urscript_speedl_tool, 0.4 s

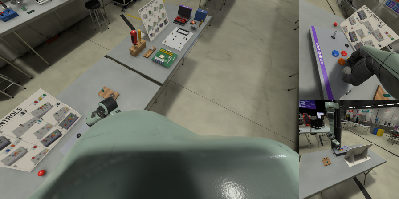R -323 736 197, 0 100 1, -100 0 -10, 29, tips 20 30 149, 31 79 150, 8 78 150, -13 52 67. Base. Camera 1616, 0 89 46, 100 0 0

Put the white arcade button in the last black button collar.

speedl(in_tool([0.000, -0.001, 0.001, 0.00, 0.00, 0.00]), a=5)
rq_move(166)
set_thumb([0.000, -0.017, 0.000])
set_index([0.000, 0.020, 0.000])
set_middle([0.000, 0.020, 0.001])
set_ring([0.000, -0.003, 0.009])
set_base([0.000, 0.000, 0.000])
